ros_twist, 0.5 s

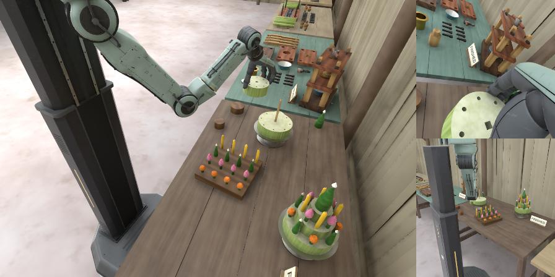R 390 551 310, -7 2 -100, 43 90 -1, 109, tips 19 -9 148, 28 119 151, 5 119 150, -16 115 145. Base. Camera 667 -457 847, -34 67 -66, 88 48 2

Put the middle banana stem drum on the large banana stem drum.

twist: {linear: {x: 0.198, y: 0.030, z: 0.006}, angular: {x: 0.00, y: -0.01, z: -0.22}}
gripper: {position: 0.095}
thumb: {thumb_x: 0.000, thumb_y: 0.000, thumb_z: 0.000}
index: {index_x: 0.000, index_y: 0.000, index_z: 0.000}
middle: {middle_x: 0.000, middle_y: 0.000, middle_z: 0.000}
ring: {ring_x: 0.000, ring_y: 0.000, ring_z: 0.000}
cmd_vel: {linear: {x: 0.000, y: 0.000}, angular: {z: 0.000}}
